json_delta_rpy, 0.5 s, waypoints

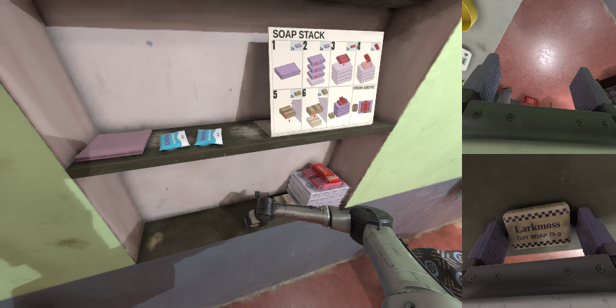R 483 -468 20, 30 -16 -94, -46 -89 0, 93. L 486 388 409, 0 0 -100, 0 -100 0, 94. Head -42 33. Camera 226 -60 715, 62 -57 -54, -67 -74 0

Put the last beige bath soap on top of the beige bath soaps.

{"right": {"position": {"x": 0.0, "y": 0.0, "z": 0.4}, "grip": 0.64}, "left": {"position": {"x": -0.1, "y": 0.2, "z": 0.0}}}
